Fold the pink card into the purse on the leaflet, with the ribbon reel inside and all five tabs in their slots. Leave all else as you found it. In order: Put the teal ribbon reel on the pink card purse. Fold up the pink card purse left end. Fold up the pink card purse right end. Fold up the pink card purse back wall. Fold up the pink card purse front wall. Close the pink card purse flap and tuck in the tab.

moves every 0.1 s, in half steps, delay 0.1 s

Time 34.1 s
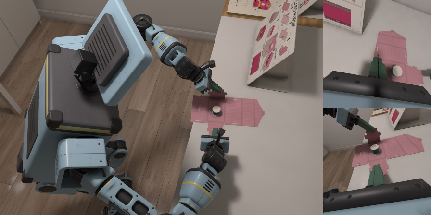C556 R534808423512547587599500487000e482776312 L545802470571570491487501401001e458763536

R500528494
R501520498
R500514500
R501512498
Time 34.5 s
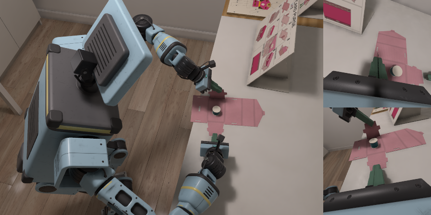C556 R533814421511547588599500487000e480780312 L545802470571570491487501401001e458763536

R500508500
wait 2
R502502501
R502500501 L500510500
R502500505
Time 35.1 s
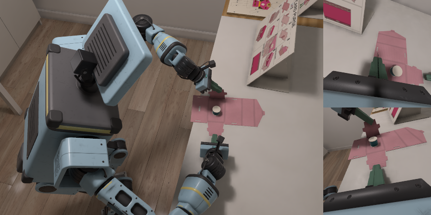C556 R533816421511547588599500487000e480780312 L545802470571570491487501401001e458763536

R504500512
R503500514e510492508
R503500514
hold
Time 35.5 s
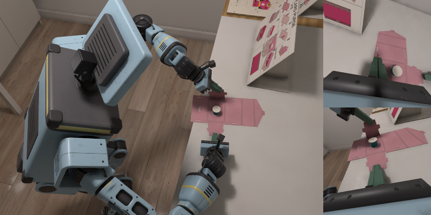C556 R534815423512547588599500487000e481780313 L545802470571570491487501401001e458763536

hold
L501510498
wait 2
R500496506
R499492508
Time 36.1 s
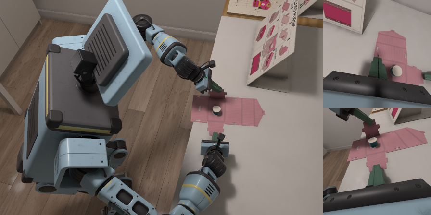C556 R534815423512547587599500487000e482779313 L545802471571570492488501401001e458763536

R499490508
R501486509
R501482509
R502478512
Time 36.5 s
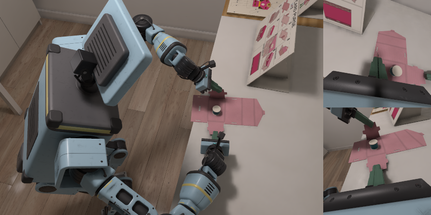C556 R534813423512547587599500487000e482778313 L545802471571570492488501401001e458763536

R500474515499500502500
R502470518497500501500
R503470525
R503470529497500501500
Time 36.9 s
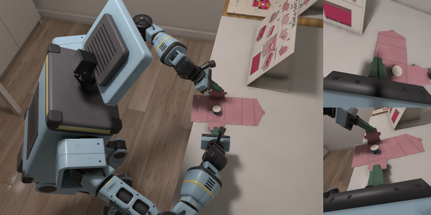C556 R534807425512548587599500487000e484775314 L545802471571570492488501401001e458763536

R506474535495500502500
R505476541496500500500
R506482543494500500500
R507488548
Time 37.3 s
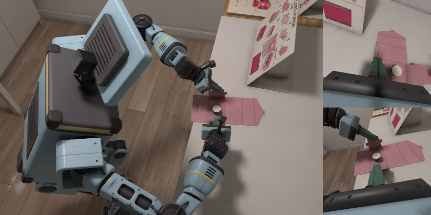C556 R535800433512551585599500486000e488770319 L545802471571570492488501401001e458763536

R507496548497500503500
R506504543
R508502535
R507502526 L501508498
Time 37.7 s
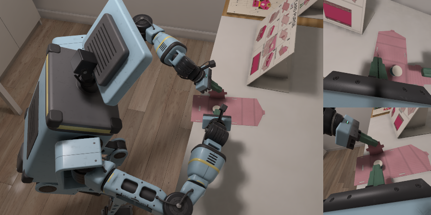C556 R536799442511553584599501487000e493768327 L545802471571570492488501401001e458763536

R505502515
R500502504
hold
hold
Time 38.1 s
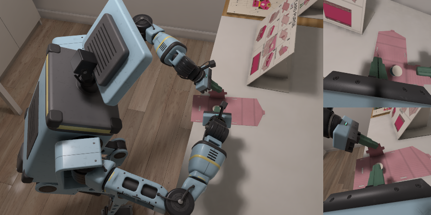C556 R537799445511553584599501486000e494769330 L545802471571570492488501401001e458763536

R498502484
R495504464
R492504443e478496453
R491506430
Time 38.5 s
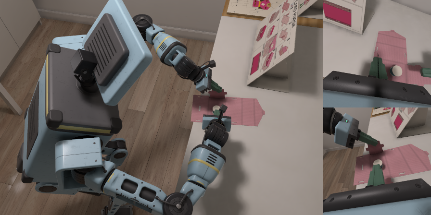C556 R536800440511553584599501486000e493769327 L545802471571570492488501401001e458763536

R490508427
R490514434500498500500
R491528447
R496540462
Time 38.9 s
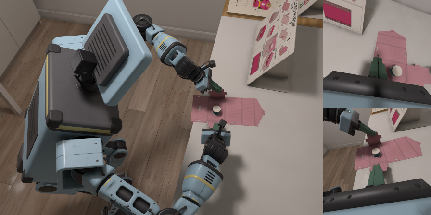C556 R534802425511553584599500487000e486769315 L545802471571570492488501401001e458763536

R497544481
R499542497
R502530516
R506512528
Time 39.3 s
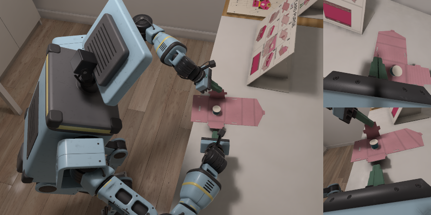C556 R533811422511553584599501487000e482774312 L545802471571570492488501401001e458763536

R508490535
R508472540
R509468547e528476533
R511472554e529478540
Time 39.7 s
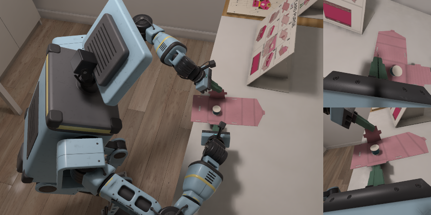C556 R535808430511553584599501487000e486774317 L545802471571570492488501401001e458763536

R509484553
R506496545
R505502532
R505502521
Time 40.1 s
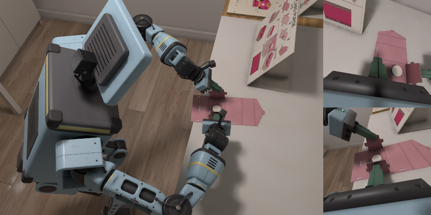C556 R536805441510553584599501487000e492771326 L545802471571570492488501401001e458763536

hold
R501502503
hold
hold
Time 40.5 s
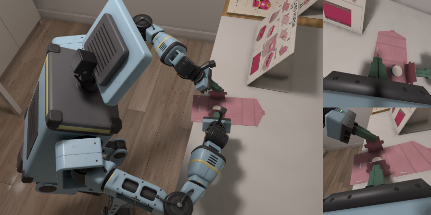C556 R536805442511553584599501487000e493771328 L545802471571570492488501401001e458763536

R508492486
R515482472 L499506497
R522478459 L496504499498500495500
R532478452500502500500 L494502500496500488500
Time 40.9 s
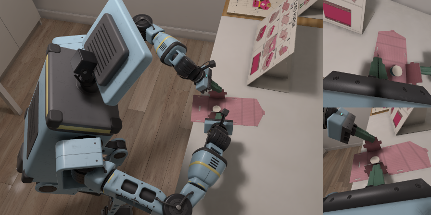C556 R539803438511553584599501487000e492771327 L545802471572569492488501401001e458763536

R543494457503510499500 L489498500495500479500
R554512466505516498500 L485496500495500474500
R569530471507518498500 L487498501496500477500
R579536480507516498500 L489500500496500483500
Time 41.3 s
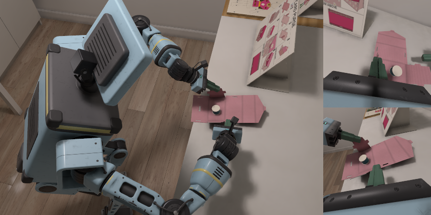C556 R549802429518551584598500479000e490771323 L542800471582556490488501401001e454767539

R575538489
R567532499 L498504499
R551526514500502500500
R535522527
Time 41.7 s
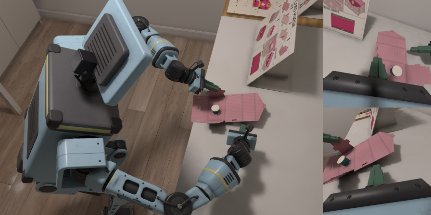C556 R565810428523548585596501474000e492778331 L542800471585552490488501401001e452770541

R522520537
R514514540
R506504533
R501492520
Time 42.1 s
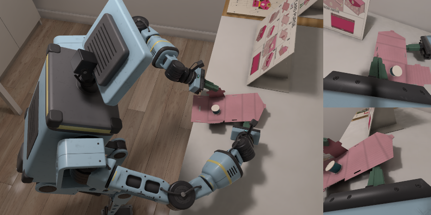C556 R569813436523548584596501473000e495780342 L542800471585552490488501401001e452770541

R494474510 L503508499500500506500
R482460508 L507510498501500513500e512482492
R465454506 L510514496503502520500e518474488
R454456508e497464458 L514516497503502525500
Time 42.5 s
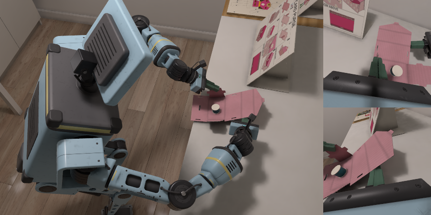C556 R566807438524548584596500473000e496777342 L543800471581557490487501401001e453768540

R451468509 L514518497504500523500
R456480508 L510516497503498519500
R468490505
R481492503 L503508499499500504500
